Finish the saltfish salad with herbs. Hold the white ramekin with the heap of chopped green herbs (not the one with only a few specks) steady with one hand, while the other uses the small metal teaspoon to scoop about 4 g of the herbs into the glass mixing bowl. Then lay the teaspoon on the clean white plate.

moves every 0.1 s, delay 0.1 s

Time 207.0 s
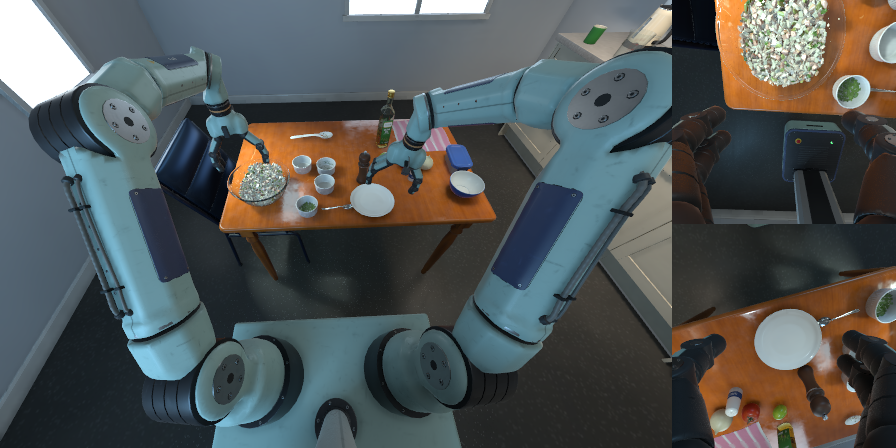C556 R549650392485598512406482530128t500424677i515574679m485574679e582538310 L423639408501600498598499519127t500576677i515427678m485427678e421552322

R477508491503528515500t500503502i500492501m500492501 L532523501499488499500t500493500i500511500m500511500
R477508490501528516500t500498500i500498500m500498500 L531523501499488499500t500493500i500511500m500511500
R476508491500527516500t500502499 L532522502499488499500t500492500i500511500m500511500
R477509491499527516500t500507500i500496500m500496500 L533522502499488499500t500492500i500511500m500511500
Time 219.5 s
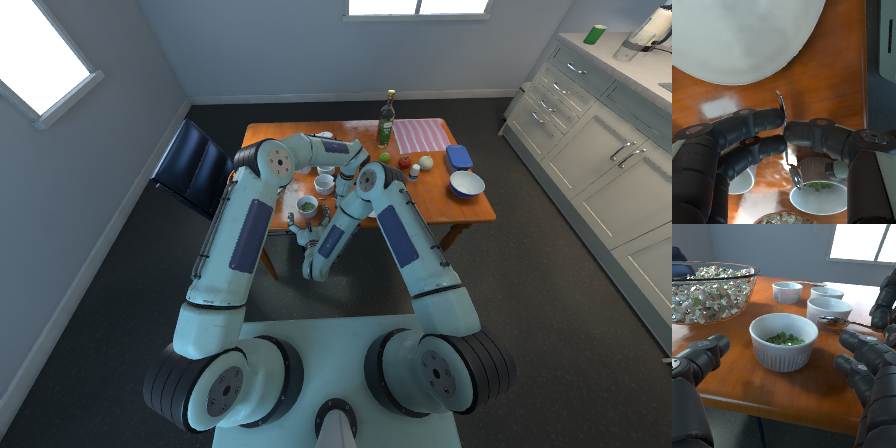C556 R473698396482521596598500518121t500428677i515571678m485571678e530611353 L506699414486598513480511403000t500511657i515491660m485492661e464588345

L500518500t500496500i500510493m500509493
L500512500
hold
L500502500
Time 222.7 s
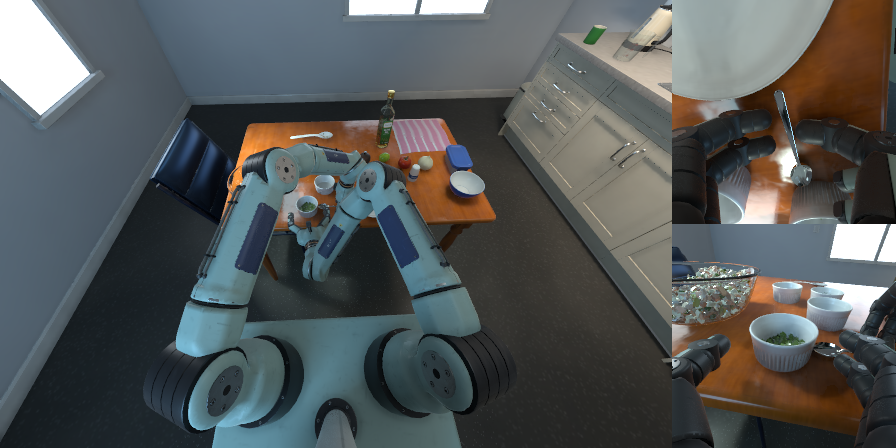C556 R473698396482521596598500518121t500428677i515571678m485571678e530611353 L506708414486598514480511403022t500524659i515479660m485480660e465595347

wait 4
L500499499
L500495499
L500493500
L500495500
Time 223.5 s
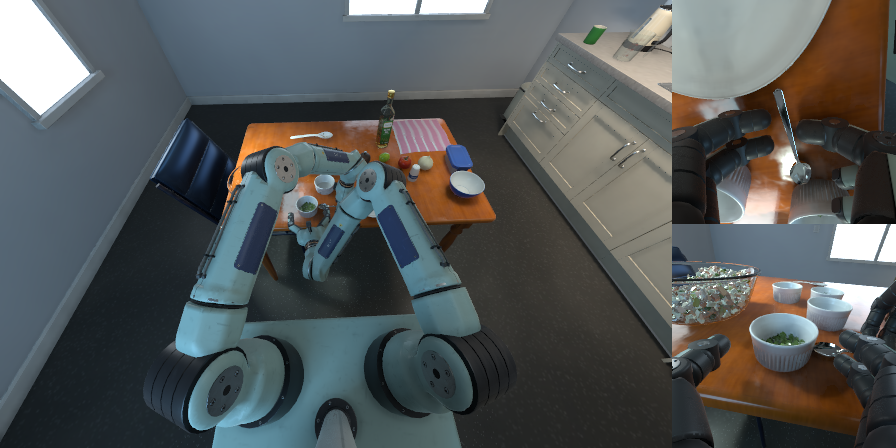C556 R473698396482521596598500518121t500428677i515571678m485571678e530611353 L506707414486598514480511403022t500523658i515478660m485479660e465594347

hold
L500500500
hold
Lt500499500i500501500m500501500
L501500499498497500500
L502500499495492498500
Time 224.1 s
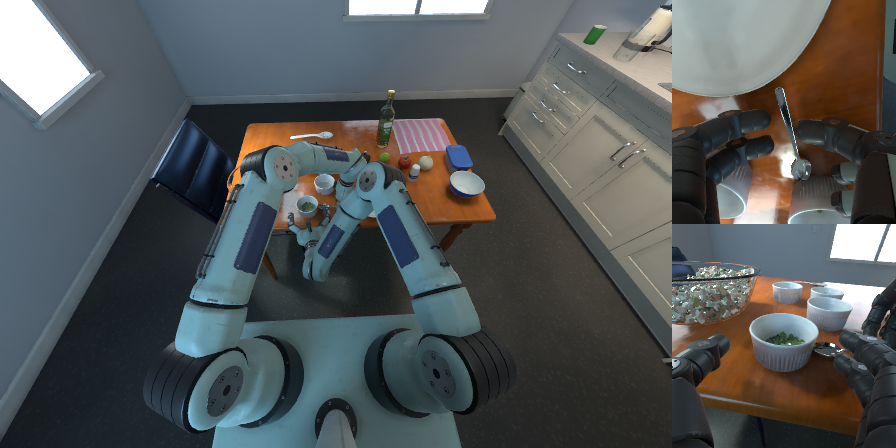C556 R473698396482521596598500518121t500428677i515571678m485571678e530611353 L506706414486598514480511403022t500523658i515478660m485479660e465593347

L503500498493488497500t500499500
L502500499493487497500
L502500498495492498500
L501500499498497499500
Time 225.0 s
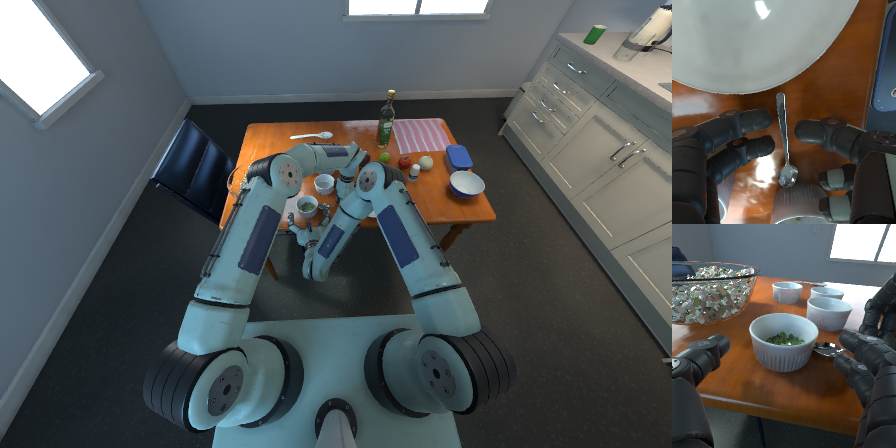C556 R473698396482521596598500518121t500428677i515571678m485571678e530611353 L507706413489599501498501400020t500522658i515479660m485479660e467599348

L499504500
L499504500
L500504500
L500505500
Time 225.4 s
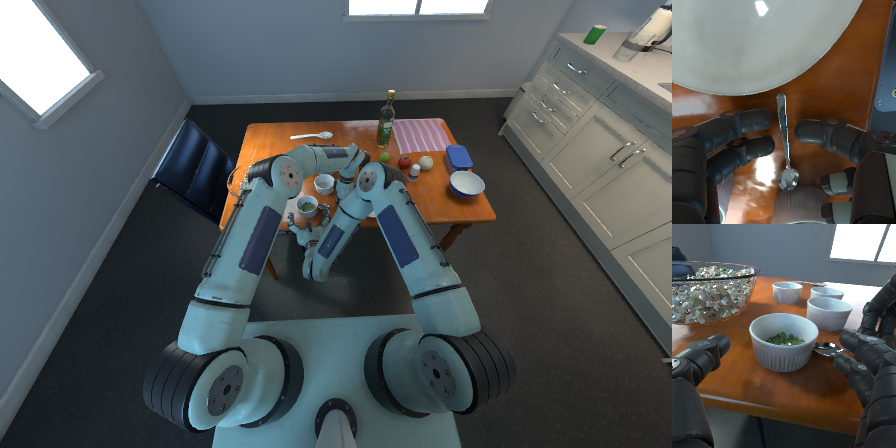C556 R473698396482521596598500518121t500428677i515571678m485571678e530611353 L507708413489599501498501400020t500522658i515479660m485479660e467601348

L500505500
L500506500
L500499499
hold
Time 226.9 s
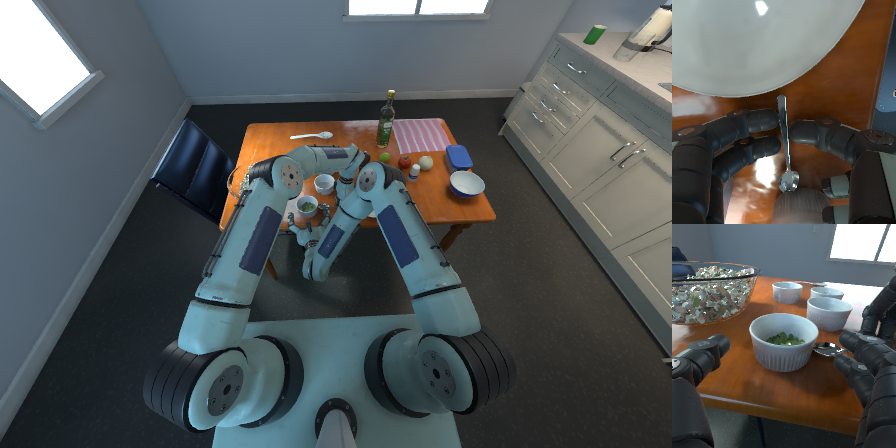C556 R473698396482521596598500518121t500428677i515571678m485571678e530611353 L507708413489599501498501400007t500516658i515487660m485487660e467601348

Lt500496500i500505500m500505500
Lt500496500i500505500m500505500
L500501500t500501500i500500501m500501500
Lt500499499i500501499m500501499
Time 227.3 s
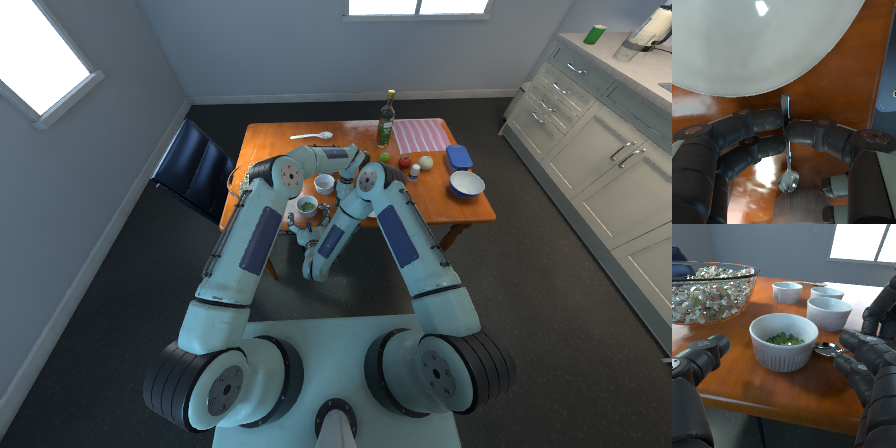C556 R473698396482521596598500518121t500428677i515571678m485571678e530611353 L507708413489599501498501400000t500514659i515491660m485491661e467601348

Lt500498498i500501498m500502498
hold
Lt500497499i500502499
hold
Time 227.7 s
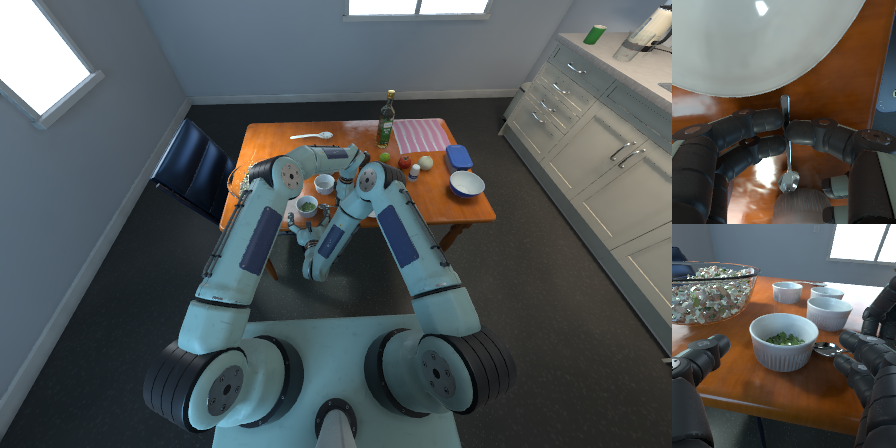C556 R473698396482521596598500518121t500428677i515571678m485571678e530611353 L507708413489599501498501400000t500513658i515491659m485491660e467601348

L500500500
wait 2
L500499500
L500498500
L500494500t500497498
L500490500
L501485500i500502500
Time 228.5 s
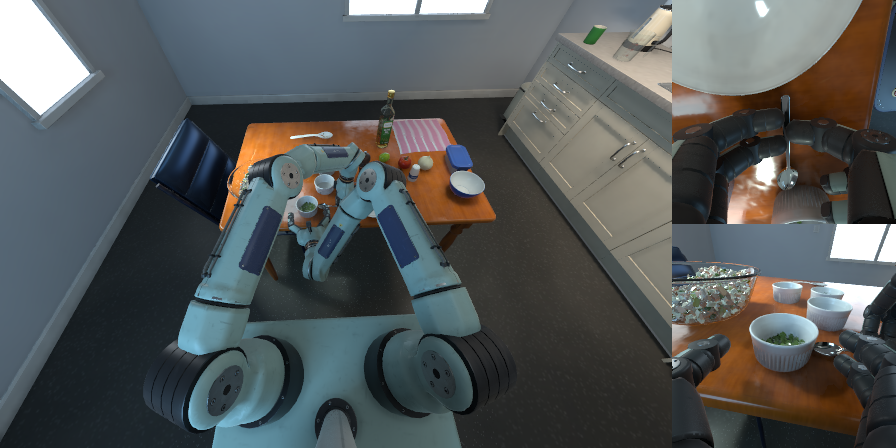C556 R473698396482521596598500518121t500428677i515571678m485571678e530611353 L507707413489599501498501400000t500513659i515491659m485492660e467600348

L502481500
L502475500500499499500
L501471501500499498500
L496471501500497494500
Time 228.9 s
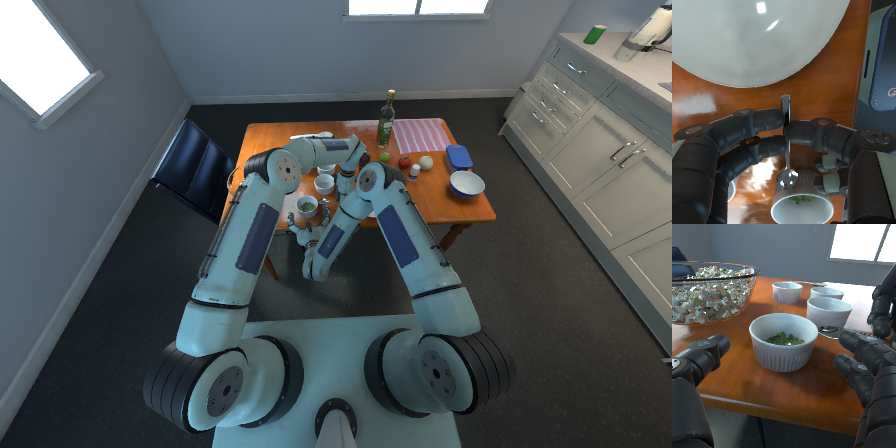C556 R473698396482521596598500518121t500428677i515571678m485571678e530611353 L508698413490600502499501400000t500513659i515492660m485492660e466595347

L490474502501494488500
L483477503502491481500
L478480504503490476500
L476481504503488473500e424482491
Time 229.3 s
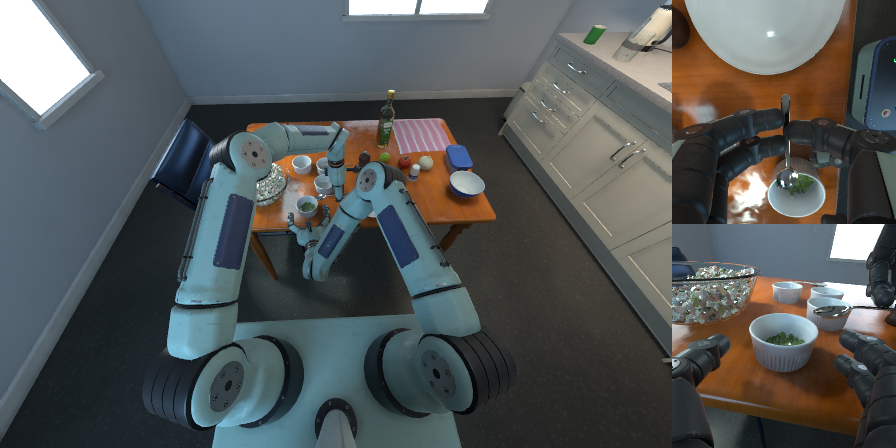C556 R473698396482521596598500518121t500428677i515571678m485571678e530611353 L504687414510599504508503400000t500513659i515492660m485492660e452585346

L475482504503487472500e429486487
L475483504503487471500e434490484
L475483504504488471500e436498483
L476485504504488473500e438507483
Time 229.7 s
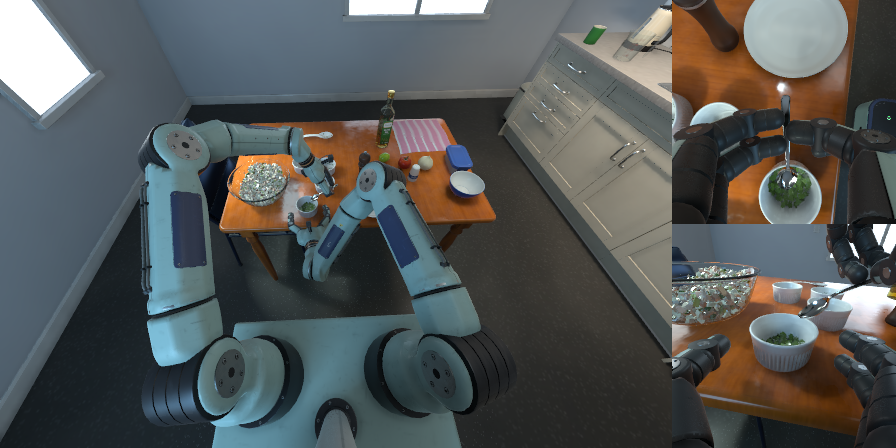C556 R473698396482521596598500518121t500428677i515571678m485571678e530611353 L495680416546588514527501404000t500513659i515492660m485492660e423578341

L478487504503489475500e443516484
L483489503502492481500e455518487
L489493503502494487500e467517490
L495496501501497493500
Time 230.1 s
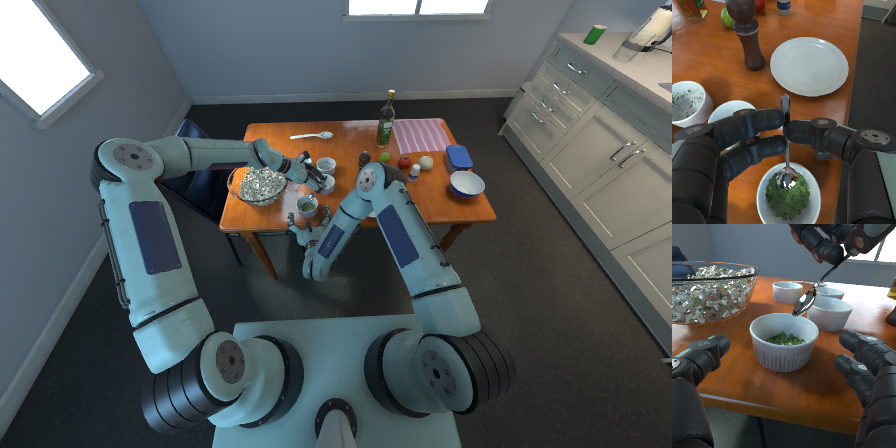C556 R473698396482521596598500518121t500428677i515571678m485571678e531610353 L487674418568569525540494408000t500513659i515492660m485492660e401582335

hold
L500500500500500499500
hold
hold
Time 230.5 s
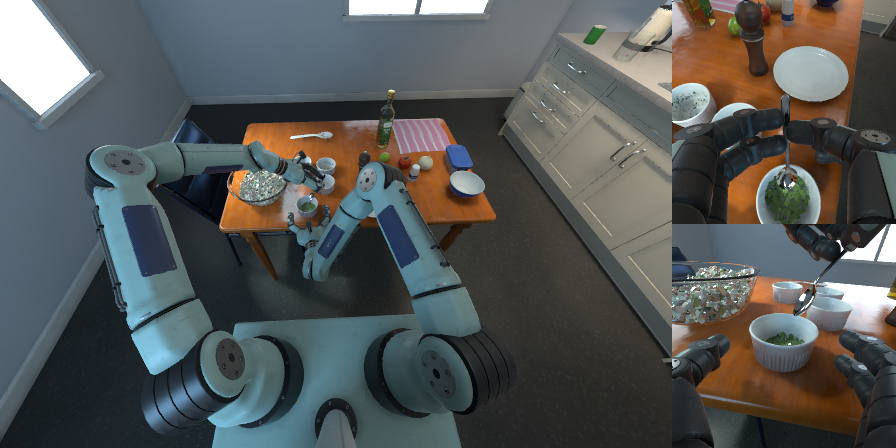C556 R473698396482521596598500518121t500428677i515571678m485571678e530610353 L486673418570566527541493409000t500513659i515492660m485492660e396585333

R499501503t500502500i500497500m500497500
R499502507t500504500i500495500m500495500
R498503512
R497504516t500503500i500495500m500495500
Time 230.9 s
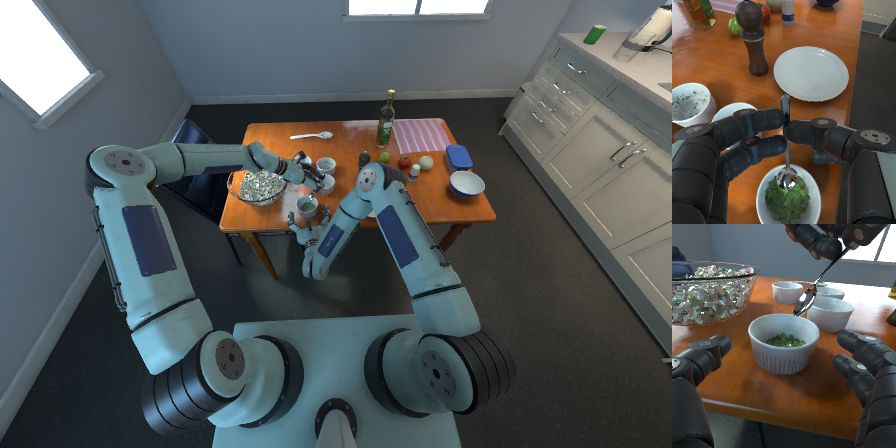C556 R473699398482521596598500518115t500430677i515568678m485568678e530611353 L486673418570566527541493409000t500513659i515492660m485492660e396585333

R497505517t500502500i500495500m500495500
R497505516t500502500i500495500m500495500
R497504513t500503500i500495500m500495500
R498503509t500504500i500495500m500495500
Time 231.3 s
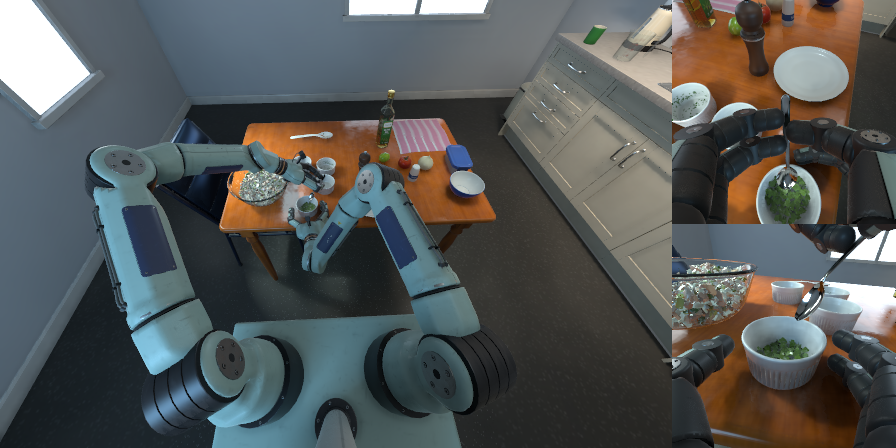C556 R471701405482521596598500518107t500432677i515563678m485563678e529611353 L486673418570566527541493409000t500513659i515492660m485492660e396585333

R500501505t500504500i500495500m500495500
Rt500504500i500495500m500495500
Rt500504500i500495500m500495500
Rt500504500i500495500m500495500
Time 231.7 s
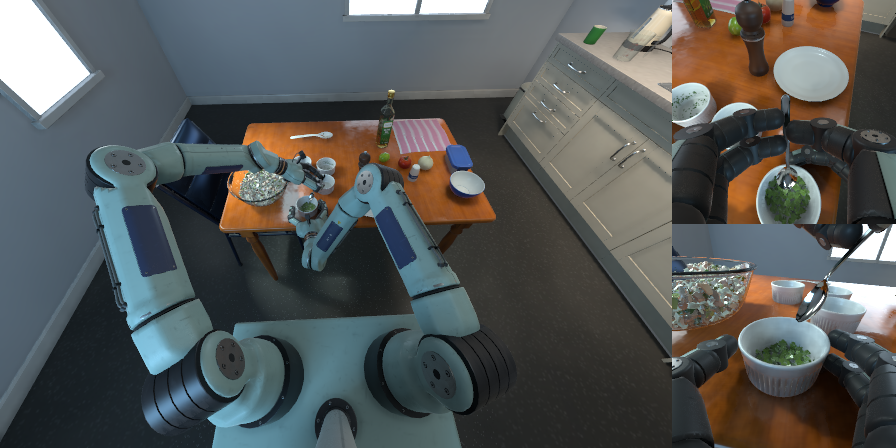C556 R471701407482521596598500518097t500437677i515557678m485557678e529612353 L486673418570566527541493409000t500513659i515492660m485492660e396585333

Rt500504500i500495500m500495500
Rt500504500i500499500m500495500
Rt500504500i500501500m500495500 Lt500496497m500501500
Rt500504500m500495500
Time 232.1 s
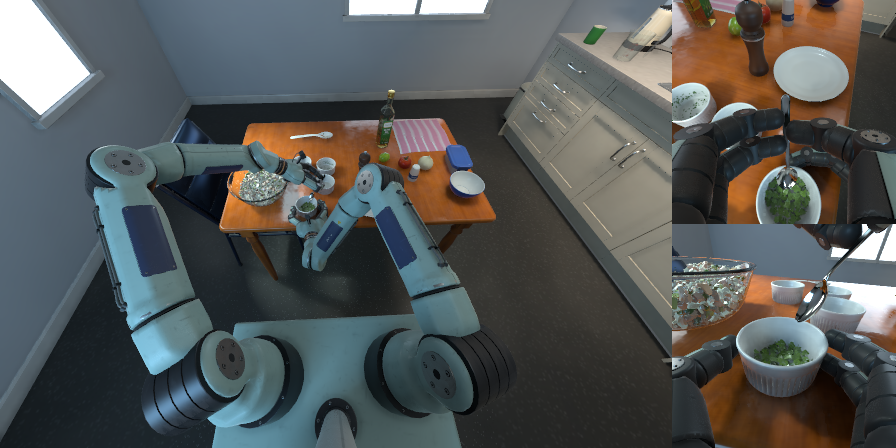C556 R471701407482521596598500518088t500441677i515554678m485552678e529611353 L486673418570566527541493409000t500513659i515492660m485492660e396585333

Rt500500499i500499500m500499500
Rt500503500i500496500m500497500
Rt500507500i500493500m500494500
Rt500509500i500492500m500493500
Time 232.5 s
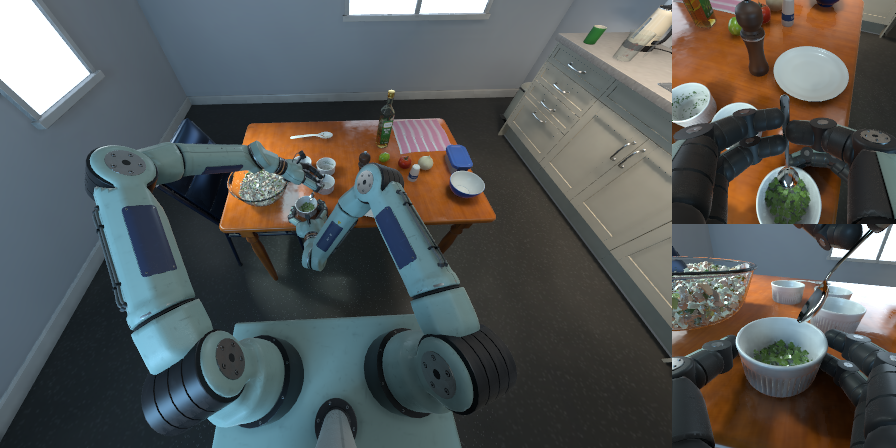C556 R471701407482521596598500518086t500443677i515553678m485550678e529611353 L486673418570566526541493409000t500513658i515491660m485491660e396585333

hold
Rt500510499i500492499m500492499
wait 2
L498508491508505495500t500497498i500503498e480518495
L496515484514508490500e461539489
L492519486512506488500
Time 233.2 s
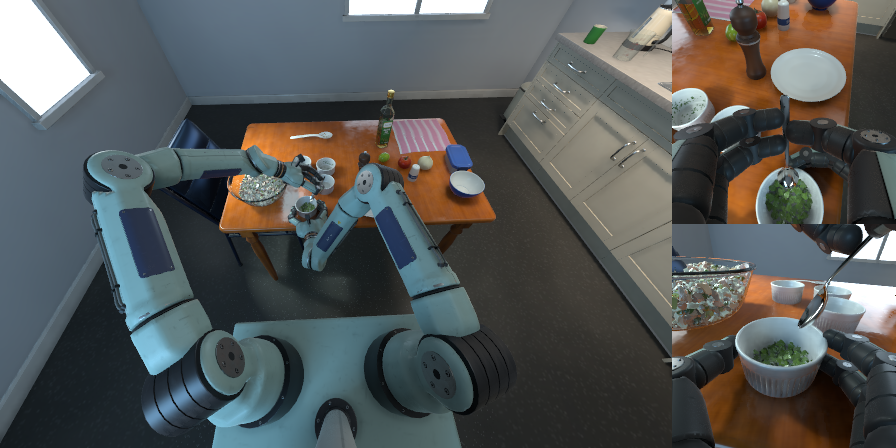C556 R471701407482521596598500518085t500443676i515552678m485549678e528611353 L486675416574561528537498407000t500513658i515491660m485491660e393587333

L493518494507502489500
L497517499502500495500
L502515501499500503500
L508513501496501512500
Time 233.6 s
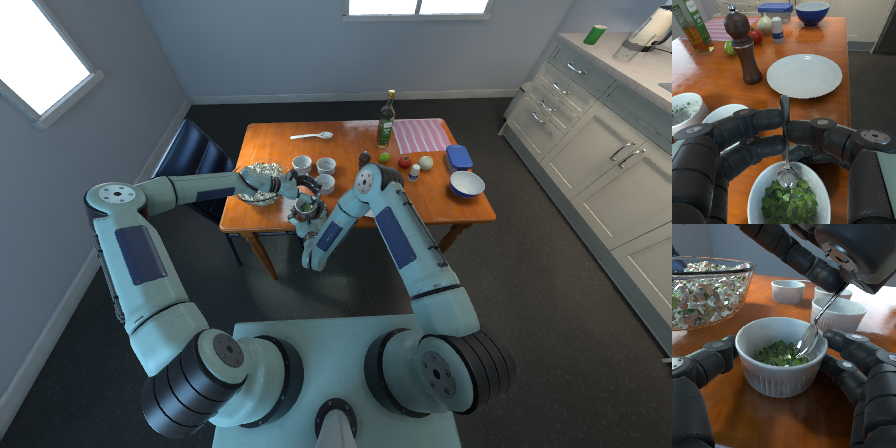C556 R471701407482521596598500518085t500443676i515552678m485549678e529611353 L484682414581551530534502406000t500513658i515491660m485491660e382605329

R500500500 L511512502495500518500e541458518
L509511503494500521500e548456517
L505511501494500522500e553458515
L501511501494499521500e553463512
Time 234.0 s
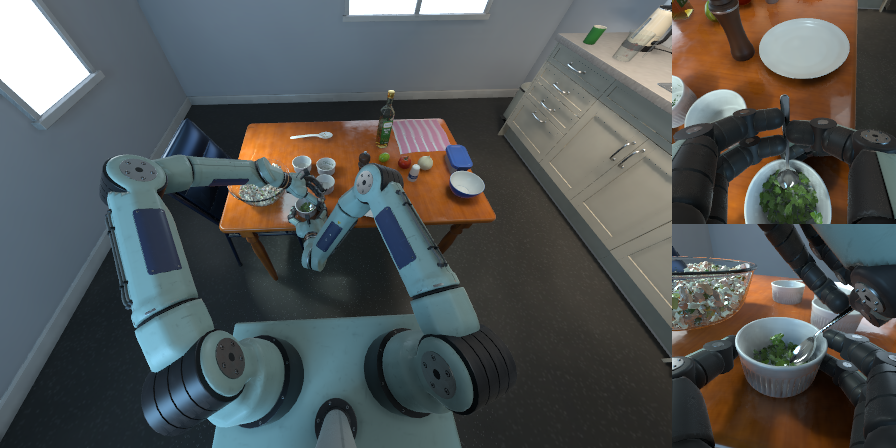C556 R471701407482521596598500518085t500443676i515551678m485549678e529612353 L487688414566571525532503405000t500513658i515491660m485492660e396592336

L496509499496499516500e539474507
L491506498497500511500e523483502
L487504497498500508500
L488504497499500506500
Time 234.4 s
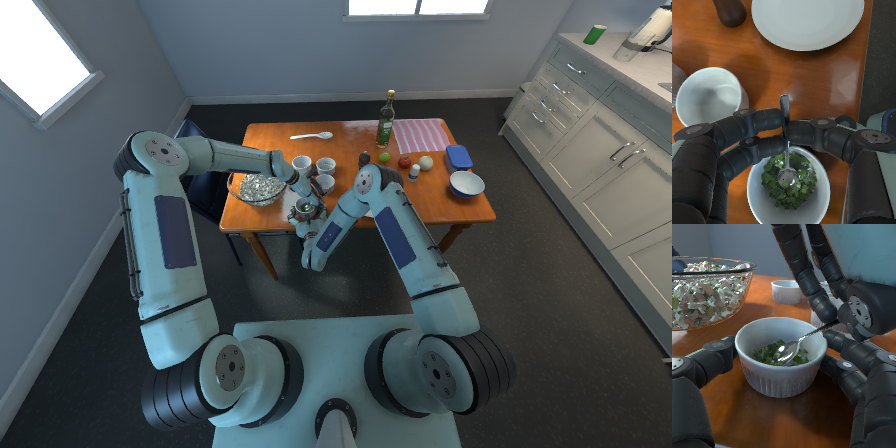C556 R471702407482521596598500518085t500443676i515551678m485549678e529612353 L485692414549585521532505405000t500513658i515491660m485491660e412581339

L492504497499500505500
L496503498498500504500
L500501500498500505500
L503499501498500507500
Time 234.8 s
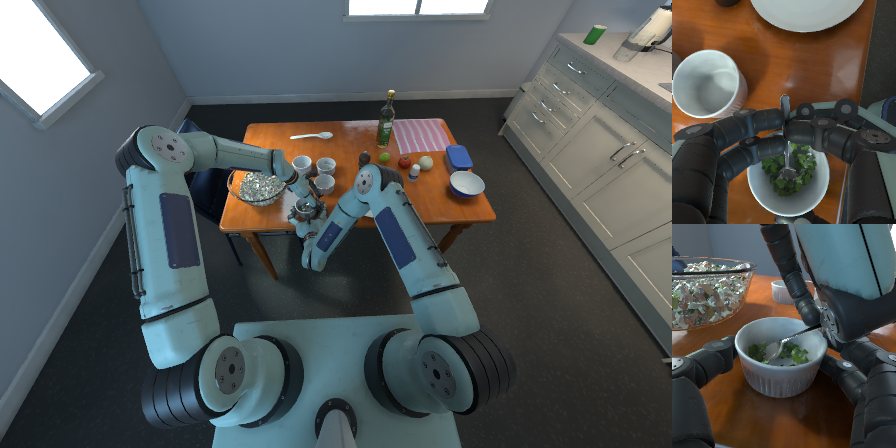C556 R471702407482521596598500518085t500443676i515551678m485549678e529612353 L481693413543588519532505405000t500513658i515491660m485491660e415578339

L505497501498500510500
L506497501497500513500
L508497502495500516500
L509498503495500518500
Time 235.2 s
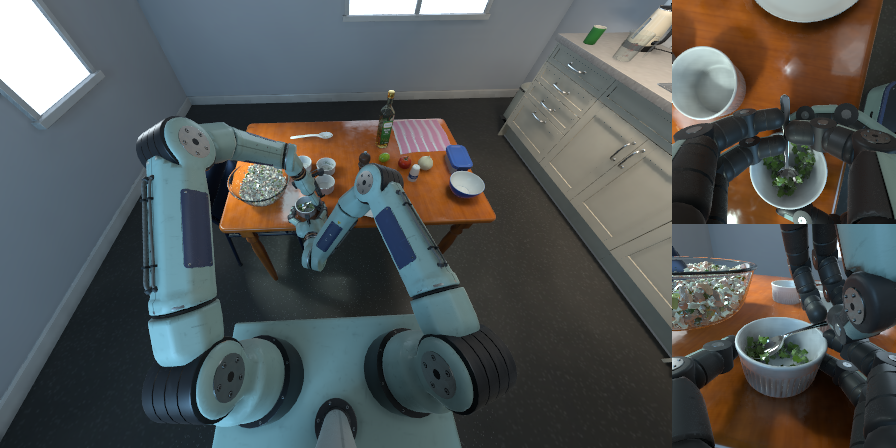C556 R471702407482521596598500518085t500443676i515551678m485549678e529612353 L483693413529594515531506405000t500513658i515491660m485491660e428574340

L511499503495500520500
L512500503494500521500
L513503503493500523500
L512504503493500525500
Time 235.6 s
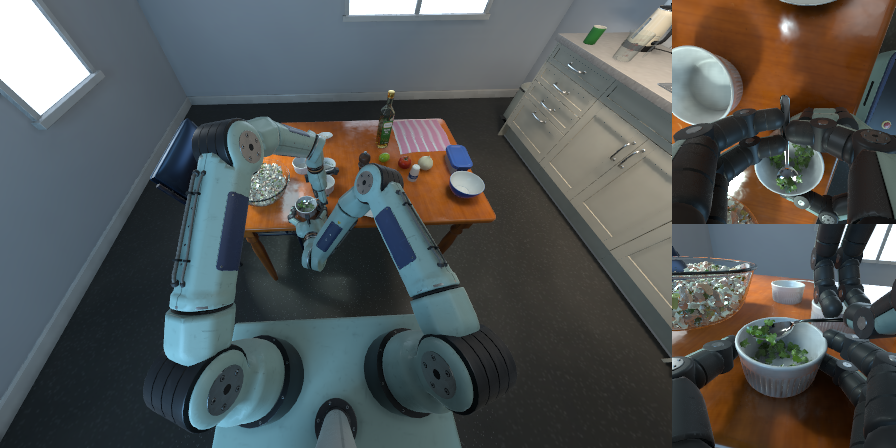C556 R471702407482521596598500518085t500443676i515551678m485549678e529612353 L486693414502600507529506405000t500513658i515491660m485491660e451574341

L510499503495500520500
L508493502497500513500
L503493500
hold
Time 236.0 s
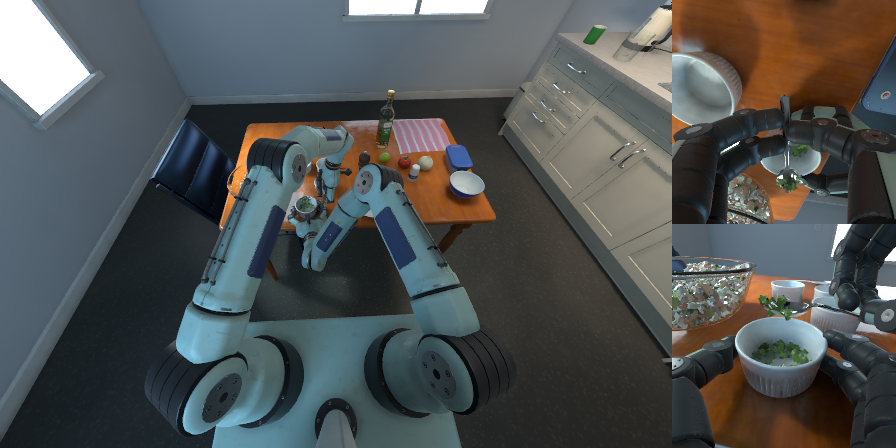C556 R471702407482521596598500518085t500443676i515551678m485549678e529612353 L489691415477597501527507404000t500513658i515491660m485491660e472584342

L500500500500500501500
hold
hold
hold
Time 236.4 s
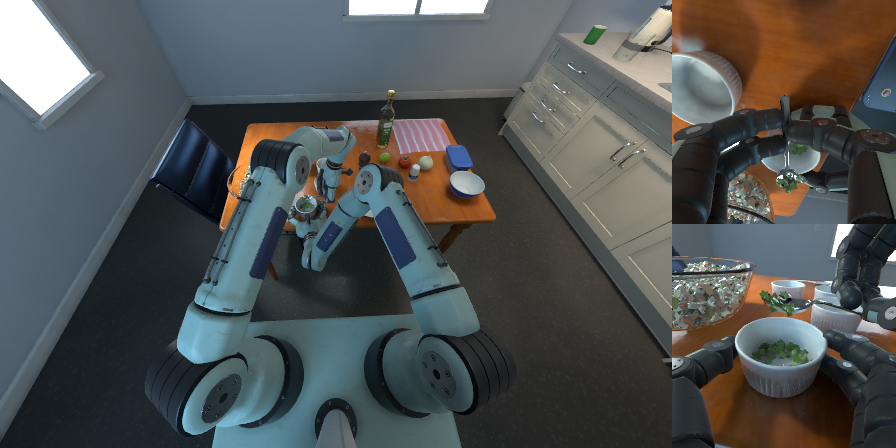C556 R471702407482521596598500518085t500443676i515551678m485549678e529612353 L489691415476597501527507404000t500513658i515491660m485491660e474585342

hold
L499497500
L497493500
L494487501
L491483501
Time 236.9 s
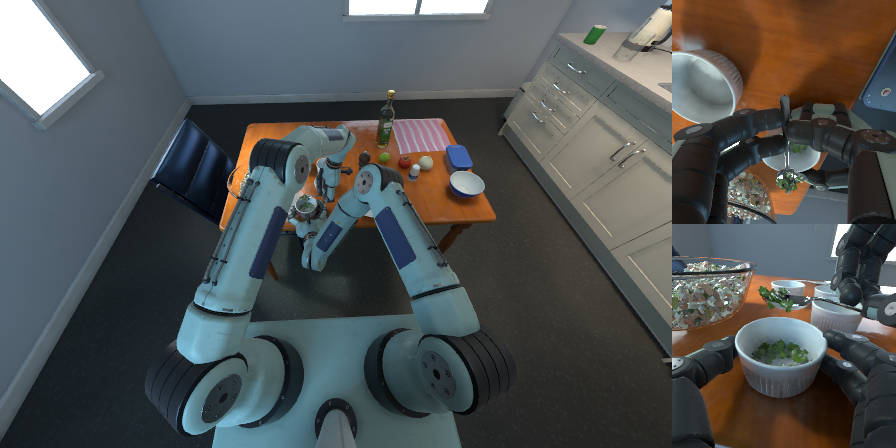C556 R471702407482521596598500518085t500443676i515551678m485549678e529612353 L489690415476597501527507404000t500513658i515491660m485491660e473584341

L487482502
L482483503
L476487504
L471491504
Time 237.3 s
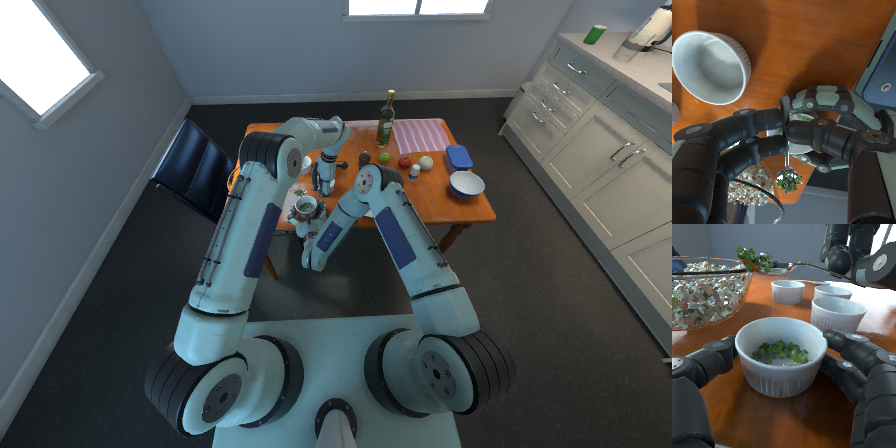C556 R471702407482521596598500518085t500443676i515551678m485549678e529612353 L484683416476597501527507404000t500513658i515491660m485491660e470579340

L467495505
L464496506
L464497506500500499500
L465496506500500498500
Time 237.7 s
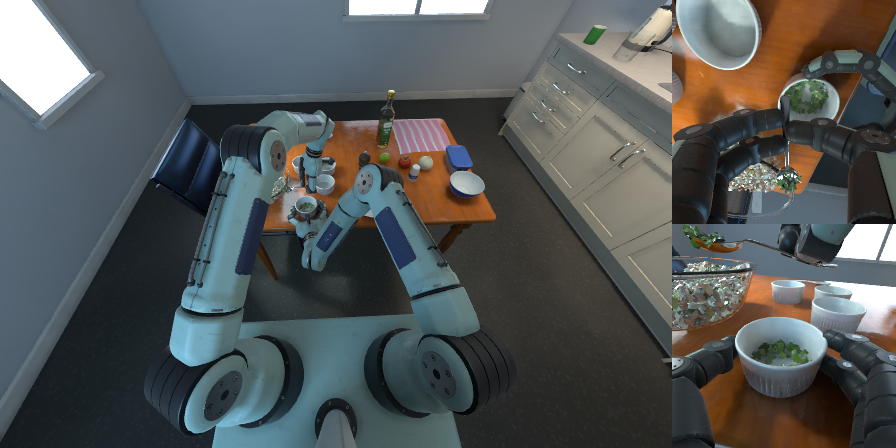C556 R471702407482521596598500518085t500443676i515551678m485549678e529612353 L470680418476597501527507404000t500513658i515491660m485491660e462576341

L468493507502500494500
L471490508503500488500
L475486509505500481500
L478484509506501475500
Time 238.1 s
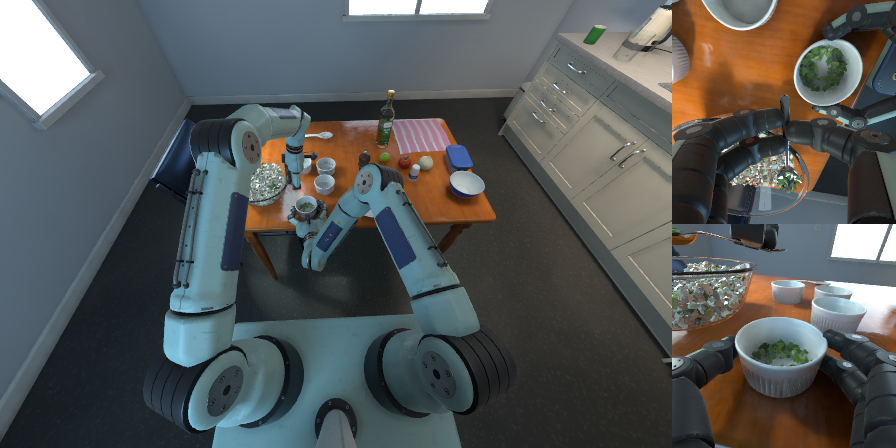C556 R471702407482521596598500518085t500443676i515551678m485549678e529612353 L456677422486599503528507404000t500513658i515491660m485491660e449572340

L480482507507501472500e434490486
L480482505508501470500e439494484
L480483503508500469500e444499484
L480484501508500468500e446507486
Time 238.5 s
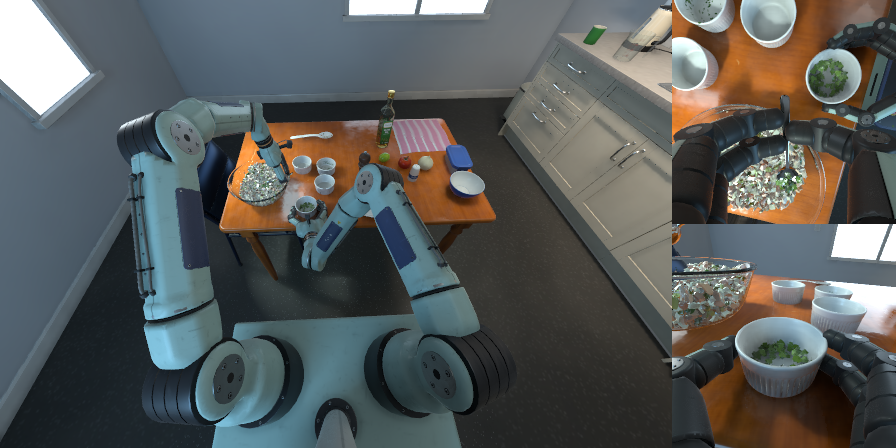C556 R471701407482521596598500518085t500443676i515551678m485549678e529612353 L449670425524596512529505404000t500513658i515491660m485491660e423568336

L479486500508501466500e447516488
L478489498509501465500e450526492
L477492498509501465500e454535495
L478495497509501466500e455546496
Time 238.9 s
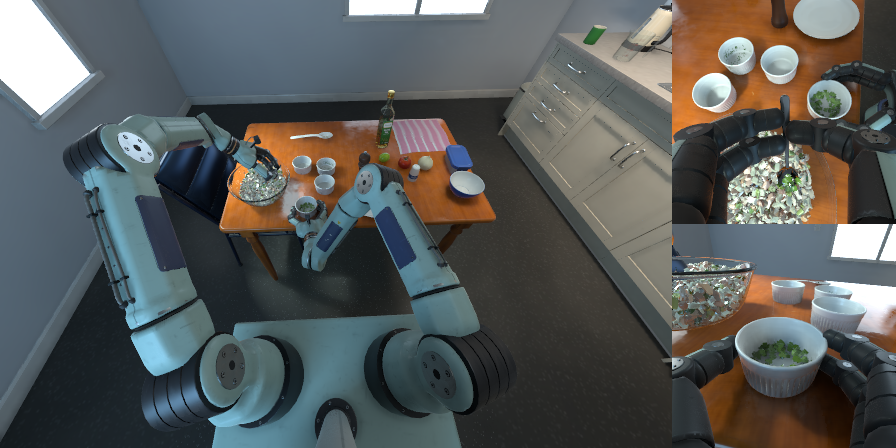C556 R471702407482521596598500518085t500443676i515551678m485549678e529612353 L441664425564574522530502405000t500513658i515491660m485491660e402573331

L477497497509500466500e455556496
L475499495509500465500
L476499495508501466500
L479500495508501469500
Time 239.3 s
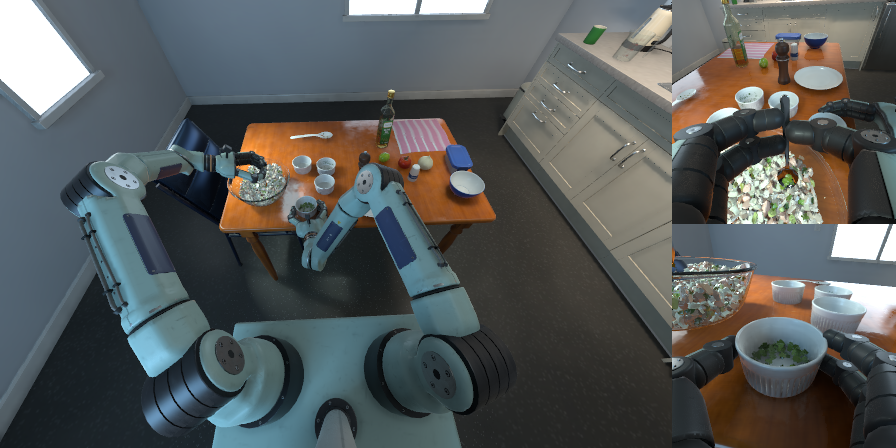C556 R471701407482521596598500518085t500443676i515551678m485549678e529611353 L431661424590533528530500405000t500513658i515491660m485491660e384594329

L485499496506500475500
L492498497504500483500t500498499i500504498
L502495496502499493500
L513493492499498502500
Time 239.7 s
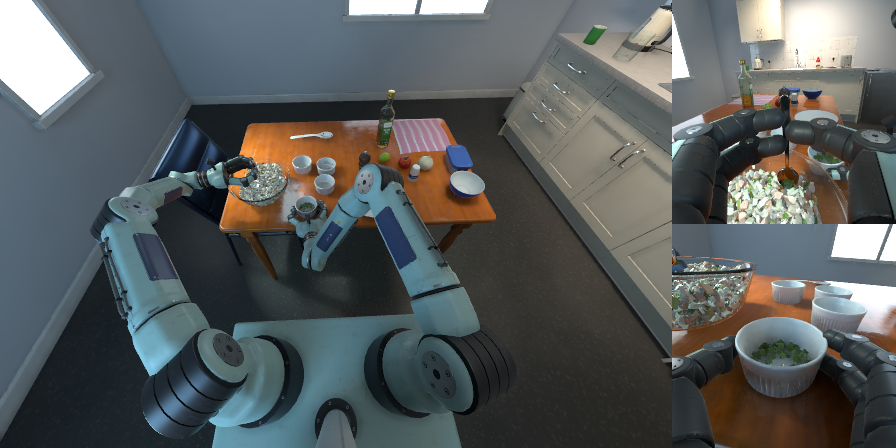C556 R471701407482521596598500518085t500443676i515551678m485549678e529611353 L425659422596498529529498404000t500513658i515491660m485491660e378617328

L521489488497497508500
L526490486495497512500
L528491486494496513500
L533492487494496515500
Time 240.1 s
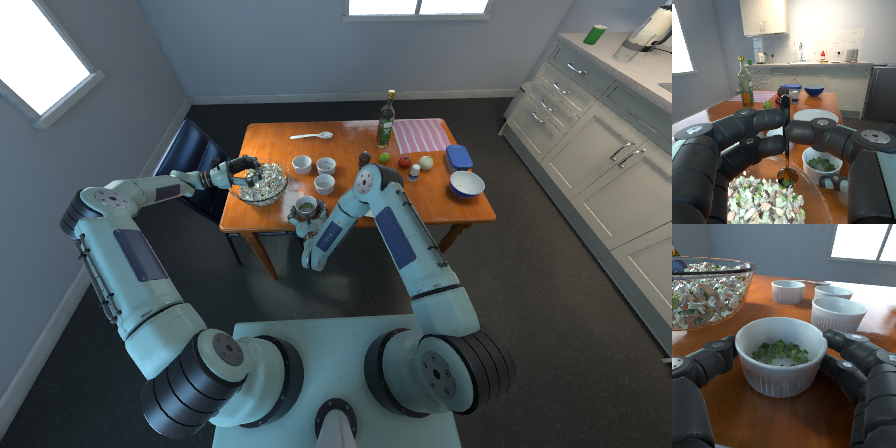C556 R471701407482521596598500518085t500443676i515551678m485549678e529612353 L432656418594507533533497406000t500513658i515492660m485492660e376600324

L541495488494495517500
L549500492494494519500
L553506496493494519500
L552511501493495518500
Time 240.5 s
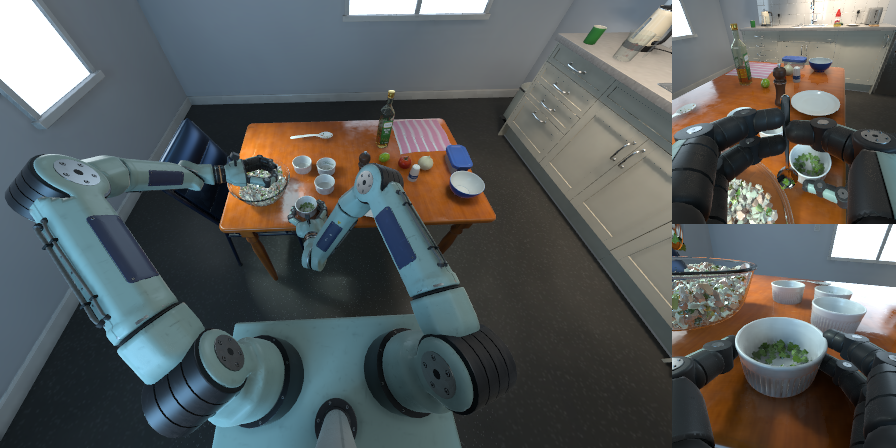C556 R471701407482521596598500518085t500443676i515551678m485549678e529612353 L449655414587531538541498409000t500513658i515492660m485492660e384576319

L551514504494495517500
L549517505494495516500
L544519505495496513500
L538521507496496511500
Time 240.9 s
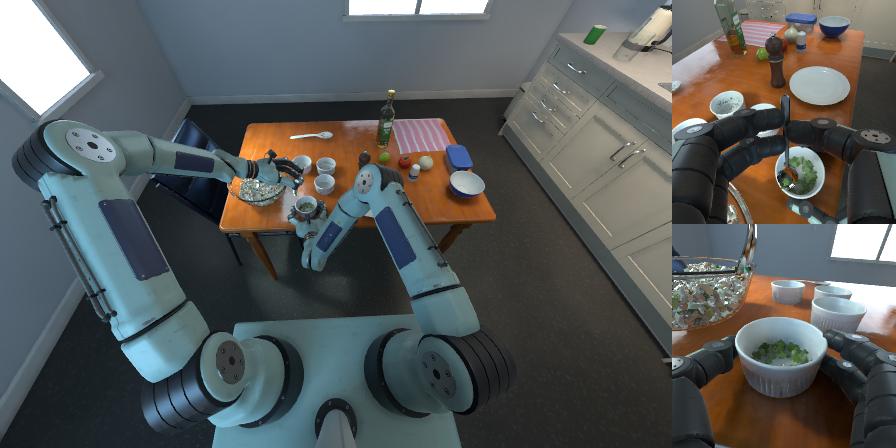C556 R471701407482521596598500518085t500443676i515551678m485549678e529612353 L470662415574554540548500412000t500513658i515492660m485492660e400565323

L531522507497497509500
L525518506498498507500
L516513504499498505500
L509507503
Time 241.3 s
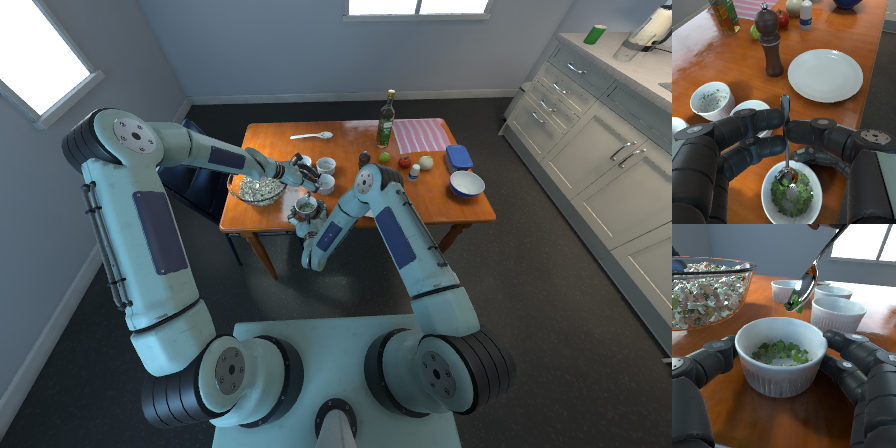C556 R471701407482521596598500518085t500443676i515551678m485549678e529612353 L484671417564565540551502414000t500513658i515492660m485492660e413565330

L504503501
hold
hold
hold
